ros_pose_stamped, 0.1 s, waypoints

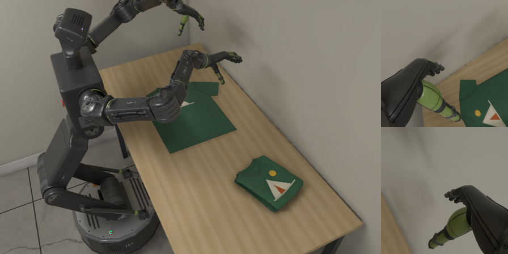R 629 -211 356, 56 -33 -76, 80 45 40, 96, tips 15 -12 123, 21 106 124, 4 106 125, -13 107 122, -28 104 102. L 575 72 423, 0 0 -100, -100 0 0, 96, tips 15 12 123, 21 -106 124, 4 -106 125, -13 -107 122, -28 -104 102. Base. Camera -5 -1287 1261, 27 65 -71, 91 -41 -3
right_pose: {position: {x: 0.6293, y: -0.2107, z: 0.3559}, orientation: {x: 0.525, y: 0.777, z: 0.021, w: 0.346}}
right_gripper: {position: 0.0960}
right_thumb: {thumb_x: 0.0150, thumb_y: -0.0121, thumb_z: 0.1231}
right_index: {index_x: 0.0211, index_y: 0.1057, index_z: 0.1242}
right_middle: {middle_x: 0.0040, middle_y: 0.1063, middle_z: 0.1253}
right_ring: {ring_x: -0.0125, ring_y: 0.1067, ring_z: 0.1216}
right_little: {little_x: -0.0282, little_y: 0.1044, little_z: 0.1022}
left_pose: {position: {x: 0.5749, y: 0.0725, z: 0.4233}, orientation: {x: 0.708, y: -0.706, z: -0.002, w: 0.001}}
left_gripper: {position: 0.0960}
left_thumb: {thumb_x: 0.0151, thumb_y: 0.0120, thumb_z: 0.1231}
left_index: {index_x: 0.0211, index_y: -0.1056, index_z: 0.1242}
left_middle: {middle_x: 0.0040, middle_y: -0.1062, middle_z: 0.1253}
left_ring: {ring_x: -0.0125, ring_y: -0.1069, ring_z: 0.1215}
left_little: {little_x: -0.0281, little_y: -0.1044, little_z: 0.1022}
base: {forward: 0.0000, left: 0.0000, turn_left: 0.000}

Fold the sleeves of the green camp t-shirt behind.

right_pose: {position: {x: 0.6119, y: -0.2324, z: 0.3324}, orientation: {x: 0.642, y: 0.724, z: -0.013, w: 0.252}}
right_thumb: {thumb_x: 0.0149, thumb_y: -0.0120, thumb_z: 0.1231}
right_index: {index_x: 0.0211, index_y: 0.1056, index_z: 0.1242}
right_ring: {ring_x: -0.0126, ring_y: 0.1067, ring_z: 0.1216}
left_pose: {position: {x: 0.5752, y: 0.0722, z: 0.4229}, orientation: {x: 0.708, y: -0.706, z: -0.001, w: 0.001}}
base: {forward: 0.0005, left: -0.0006, turn_left: 0.000}
